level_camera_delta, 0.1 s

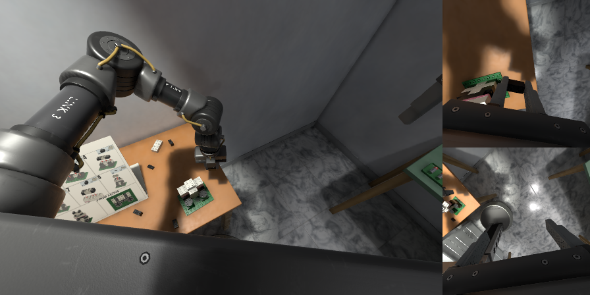R 381 217 213, 0 100 0, 100 0 8, 110. L -37 633 327, 0 100 1, 100 -1 5, 30. Camera 738, 0 83 55, 100 0 0

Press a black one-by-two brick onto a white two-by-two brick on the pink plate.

R500500500500500500500 L489477487499532501470
